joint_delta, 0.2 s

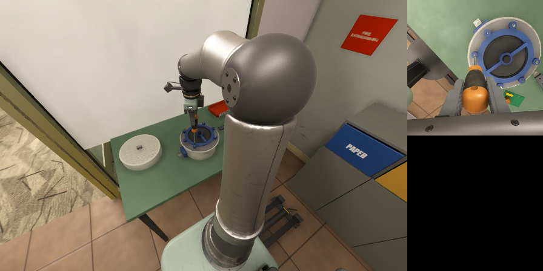R joints 42 6 31 109 -4 65 -66, 448 -99 300, 1 0 -100, 83 -56 1, 31. Torso joints 512. Base. Camera 1 110 723, 59 -34 -73, -50 -86 0

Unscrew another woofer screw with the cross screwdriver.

R471499471500502501794490
